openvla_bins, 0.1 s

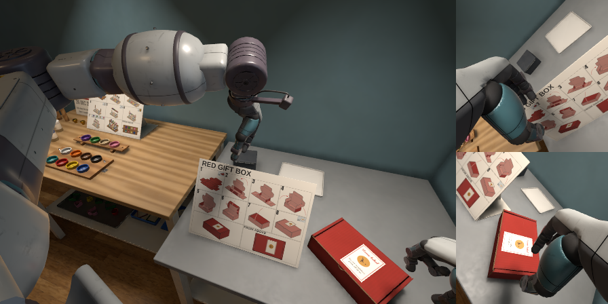R 459 301 492, 1 81 58, -13 -57 81, 31, tips 21 23 153, 22 93 154, 9 55 93. L 32 -6 608, -28 86 42, -33 33 -89, 50, tips 21 -23 153, 29 -93 155, 6 -93 154. Base. Head 35 36. Camera 752, 0 -81 -59

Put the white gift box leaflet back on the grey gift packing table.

128 128 128 128 128 128 67 128 128 128 128 128 128 128 128 128 128 128 128 129 128 128 107 128 128 128 128 128 128 128 128 128 128 128 128 128 128
